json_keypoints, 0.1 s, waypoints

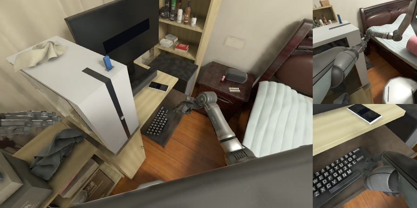R 556 -266 704, -30 48 -83, 93 -6 -37, 0, tips 39 93 112, 34 131 144, 6 48 76, -12 44 70, -26 45 65. L 319 323 1099, -35 -27 -90, -55 84 -4, 31, tips 67 -123 89, 31 -167 120, 5 -178 127, -21 -173 116, -47 -143 106. Head -13 53. Camera 127 -15 1469, 59 -13 -80, -22 -98 0
{"right": {"points": [591.9, -323.1, 802.9, 546.7, -265.4, 707.3, 565.3, -266.6, 699.9], "thumb": [39.2, 92.9, 112.2], "index": [34.4, 130.5, 144.4], "middle": [6.3, 48.2, 75.9], "ring": [-11.6, 44.5, 70.0], "little": [-26.2, 44.8, 64.9]}, "left": {"points": [360.7, 355.6, 1207.3, 305.2, 344.7, 1098.4, 333.4, 301.7, 1100.5], "thumb": [67.0, -123.4, 88.6], "index": [31.1, -167.2, 119.9], "middle": [5.2, -178.1, 127.1], "ring": [-21.3, -172.6, 115.6], "little": [-47.1, -142.7, 105.8]}, "head": [-0.221, 0.918]}

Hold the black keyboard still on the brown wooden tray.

{"right": {"points": [592.3, -322.7, 802.3, 546.5, -265.5, 706.7, 565.1, -266.6, 699.3], "thumb": [39.1, 94.2, 111.2], "index": [34.4, 130.2, 144.8], "middle": [6.3, 48.3, 75.9], "ring": [-11.7, 44.5, 69.9], "little": [-25.8, 43.9, 66.3]}, "left": {"points": [322.6, 357.6, 1171.3, 266.3, 340.1, 1063.6, 290.3, 294.6, 1071.0], "thumb": [67.3, -123.7, 88.5], "index": [32.0, -170.2, 116.0], "middle": [5.2, -182.8, 121.3], "ring": [-21.2, -172.4, 115.2], "little": [-47.7, -145.6, 102.0]}, "head": [-0.218, 0.918]}
